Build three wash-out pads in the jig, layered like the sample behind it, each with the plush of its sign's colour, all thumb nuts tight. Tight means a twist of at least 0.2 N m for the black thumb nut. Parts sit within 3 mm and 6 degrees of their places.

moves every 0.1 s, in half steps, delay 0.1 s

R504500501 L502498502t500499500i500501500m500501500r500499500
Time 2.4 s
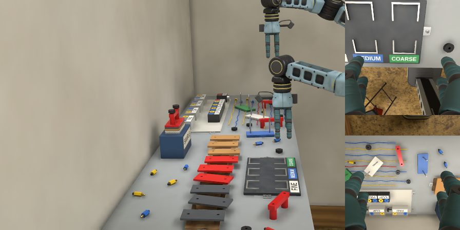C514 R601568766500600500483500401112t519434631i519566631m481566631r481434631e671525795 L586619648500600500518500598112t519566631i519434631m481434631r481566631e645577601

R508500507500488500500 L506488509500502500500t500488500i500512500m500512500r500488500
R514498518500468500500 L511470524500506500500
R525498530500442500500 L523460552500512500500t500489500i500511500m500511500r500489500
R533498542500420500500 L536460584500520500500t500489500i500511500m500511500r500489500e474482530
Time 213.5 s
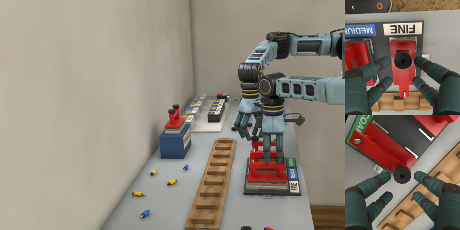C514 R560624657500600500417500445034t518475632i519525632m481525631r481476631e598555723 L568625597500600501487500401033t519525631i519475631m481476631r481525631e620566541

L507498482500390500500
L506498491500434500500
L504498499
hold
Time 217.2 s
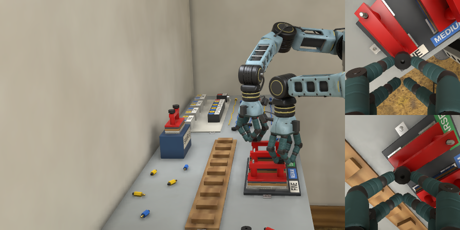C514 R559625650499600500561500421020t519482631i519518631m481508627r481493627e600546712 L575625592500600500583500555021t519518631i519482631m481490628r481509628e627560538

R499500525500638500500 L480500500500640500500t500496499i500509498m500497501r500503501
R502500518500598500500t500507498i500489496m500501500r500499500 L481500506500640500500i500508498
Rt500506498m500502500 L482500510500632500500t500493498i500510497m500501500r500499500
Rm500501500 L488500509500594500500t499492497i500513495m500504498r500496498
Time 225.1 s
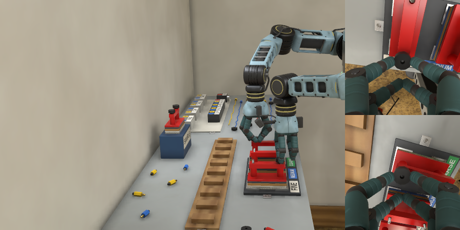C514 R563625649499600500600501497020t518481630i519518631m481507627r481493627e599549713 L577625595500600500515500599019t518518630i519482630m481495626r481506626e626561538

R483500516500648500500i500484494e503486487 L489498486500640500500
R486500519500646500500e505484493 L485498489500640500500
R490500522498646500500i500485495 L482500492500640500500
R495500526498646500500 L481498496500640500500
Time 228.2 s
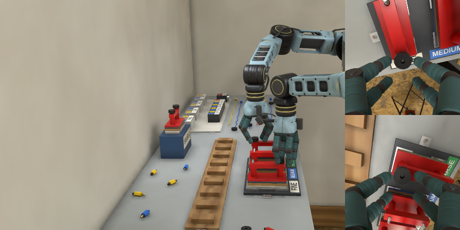C514 R564625649500600500598500520033t518476631i519525631m481525631r481476631e599549714 L577625594500600500534500594032t518524631i519476631m481476631r481524631e627560538

R522500516500352502500e498500521 L501500524500362500500
R516500519502354500500 L497498523500360500500
R513500522502354502500 L492498520500360502500e475514509
R509498523500354500500 L488498519500360502500e477512509
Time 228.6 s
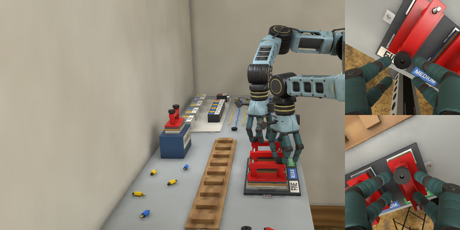C514 R567625651500600500546500589033t518476631i519525631m481525631r481476631e599549718 L576625598500600500454500589032t518524631i519476631m481476631r481524631e624562539

R503498526500352500500 L485498515500360502500e479512508
R499498527500352500500 L482498512500360500500e477512509
R495500524502352500500 L481500508500360500500
R490500520500352500500 L480500502500362500500
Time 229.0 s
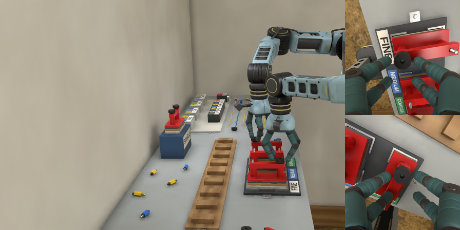C514 R567625655499600500461500592033t518476631i519525631m481525631r481476631e599551723 L573625600500600500403500525032t518524631i519476631m481476631r481524631e621564540

R485500515500352500500 L481498498500362500500
R482498514500354500500 L482498493500362500500
R481498508500354502500 L486498491500360500500
R478498505500354502500 L487498486500360500500
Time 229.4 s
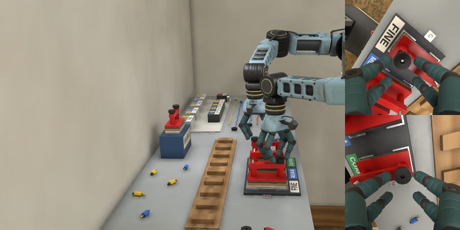C514 R564625658500600499404500529033t518476631i519525631m481525631r481476631e599553725 L570625600500600500416500445032t518524631i519476631m481476631r481524631e619566541

R479500498500352502500 L490498484500360500500
R480500494502352500500 L494498481500360500500
R486500493502378500500 L500500480498362500500
R493498495500426500500 L504498479498362500500
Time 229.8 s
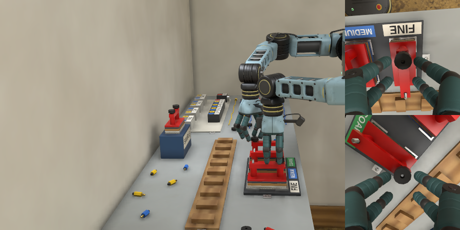C514 R560625657500600500417500445033t518476631i519525631m481525631r481476631e598556723 L568625597500600500485500401032t518524631i519476631m481476631r481524631e619566541

R500498498 L505498483500386500500
R502498502498492502500 L504498491500430502500
hold
hold
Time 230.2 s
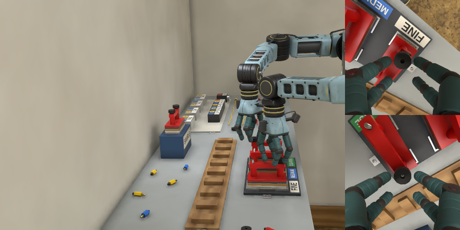C514 R559625657500600499431499428033t518476631i519525631m481525631r481476631e598557722 L568625594500600500544500410032t518524631i519476631m481476631r481524631e622564540

hold
L502498502500500500500
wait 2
R502500502502500500500t500505500i500494500m500496500r500505500 Lt500495500i500505500m500505500r500495500
L502500502
R502500502502500498500t500505500 Lt500495500i500505500r500495500
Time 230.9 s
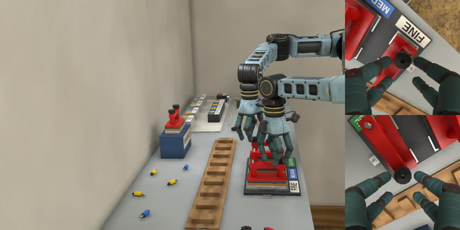C514 R559625657499600500431499427032t518476631i519525631m481525631r481476631e598557722 L568625594500600500545500411031t518524631i519476631m481476631r481524631e622564540

Rt500504500i500495499m500496500r500504500 Lt500498500i500502500m500502500r500498500
R500500502t501500500i500499499m500496500 L503500504t500491497i500513496m500512496r500487496
R502500502500508500500t501501500i500497499m500499500r500501500 L503500504500508498500t500481492i500528487m500527488r500473487
R508500507500550502500t500512496i500482493m500485495r500515494 L500500510500546498500t500475487i500537478m500535479r500464479
